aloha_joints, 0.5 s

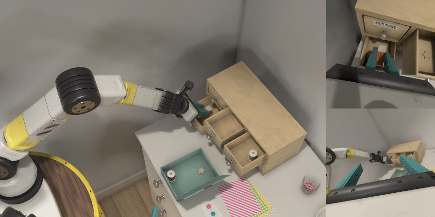R joints 67 6 9 113 65 96 71, 451 -337 1242, 62 76 -18, 69 -64 -34, 110. L joints -27 47 -27 100 135 1 60, 779 94 899, 63 4 -78, 6 -100 -1, 21. Camera 304 -673 2350, 20 49 -85, 89 -46 -5
[-0.467, 0.826, -0.469, 1.742, 2.356, 0.022, 1.039, 0.19, 1.176, 0.102, 0.154, 1.972, 1.142, 1.683, 1.239, 1.00]

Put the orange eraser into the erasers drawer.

[-0.463, 0.968, -0.515, 1.668, 2.385, 0.101, 1.069, 0.12, 1.176, 0.102, 0.154, 1.972, 1.142, 1.684, 1.239, 1.00]
